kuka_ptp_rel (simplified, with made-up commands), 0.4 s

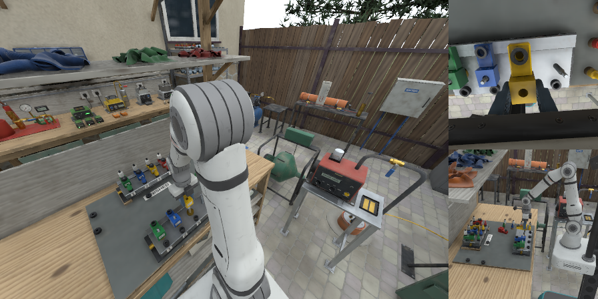R joints 3 9 131 0 39 -12, 425 -17 152, 0 0 -100, 17 -99 0, 35. Torso joints 540. Base. Camera -6 98 728, 65 -49 -58, -60 -80 0

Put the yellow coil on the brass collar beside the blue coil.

PTP_REL {A1 -0.08, A2 4.51, A3 1.13, A4 -0.29, A5 -4.85, A6 0.92}
GRIP(25.3)
